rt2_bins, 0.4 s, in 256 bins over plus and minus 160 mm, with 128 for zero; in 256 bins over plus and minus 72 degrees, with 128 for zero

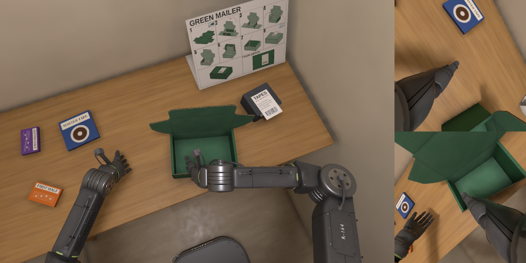R 510 -5 997, 19 90 -40, 34 -45 -83, 24, tips 47 87 62, 22 121 81, 4 127 89, -15 121 82, -33 103 72. L 646 101 921, 33 -85 -40, -26 -49 83, 25, tips 47 -87 63, 23 -121 81, 3 -129 85, -15 -122 82, -33 -101 75. Base. Camera 353 -28 1788, 32 -11 -94, -35 -94 0

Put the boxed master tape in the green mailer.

0 128 128 128 128 128 128 178 128 128 128 128 128 128 128 128 128 128 128 128 128 128 128 128 127 128 128 128 128 177 128 128 128 128 128 128 128 128 128 128 128 128 128 128 128 154 160 129
